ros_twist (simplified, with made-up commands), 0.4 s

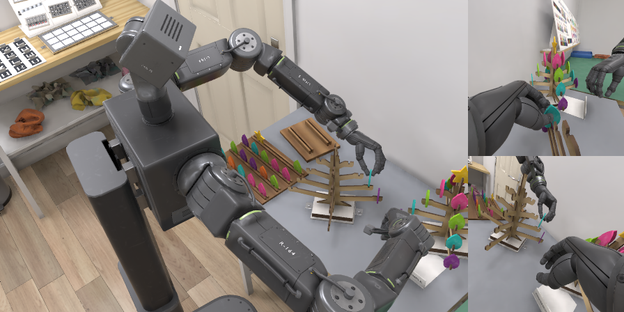R 445 -299 142, -9 28 -95, 78 61 11, 14, tips 12 28 104, 18 55 105, 4 55 105, -10 61 102, -23 63 92. L 535 -137 164, -35 -57 -75, -79 61 -10, 0, tips 11 -34 103, 18 -47 105, 5 -47 105, -10 -61 102, -23 -63 92. Base. Camera -123 -820 1139, 27 68 -69, 87 -48 -13

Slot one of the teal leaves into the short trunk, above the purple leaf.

right_twist: {linear: {x: 0.000, y: 0.000, z: 0.000}, angular: {x: 0.00, y: 0.00, z: 0.00}}
right_gripper: {position: 0.014}
right_thumb: {thumb_x: 0.000, thumb_y: 0.000, thumb_z: 0.000}
right_index: {index_x: 0.000, index_y: 0.000, index_z: 0.000}
right_middle: {middle_x: 0.000, middle_y: 0.000, middle_z: 0.000}
right_ring: {ring_x: 0.000, ring_y: 0.000, ring_z: 0.000}
right_little: {little_x: 0.000, little_y: 0.000, little_z: 0.000}
left_twist: {linear: {x: -0.002, y: 0.002, z: -0.018}, angular: {x: -0.04, y: -0.07, z: -0.02}}
left_gripper: {position: 0.000}
left_thumb: {thumb_x: 0.000, thumb_y: 0.000, thumb_z: 0.000}
left_index: {index_x: 0.000, index_y: 0.000, index_z: 0.000}
left_middle: {middle_x: 0.000, middle_y: 0.000, middle_z: 0.000}
left_ring: {ring_x: 0.000, ring_y: 0.000, ring_z: 0.000}
left_little: {little_x: 0.000, little_y: 0.000, little_z: 0.000}
cmd_vel: {linear: {x: 0.000, y: 0.000}, angular: {z: 0.000}}
